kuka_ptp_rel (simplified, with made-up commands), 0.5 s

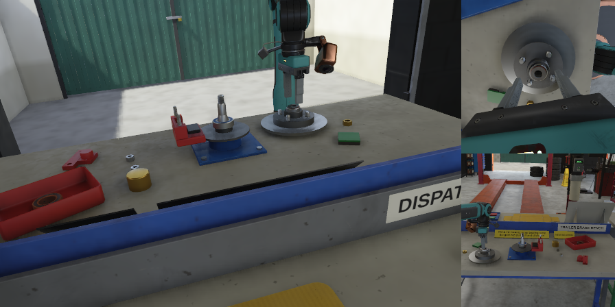R joints 32 -21 121 0 80 -110, 377 -200 94, 0 0 -100, -98 21 0, 66. Camera 1168 -785 371, -82 38 -42, 45 89 -8

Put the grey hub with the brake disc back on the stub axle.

PTP_REL {A1 -0.02, A2 0.45, A3 3.24, A4 0.00, A5 -3.69, A6 0.01}
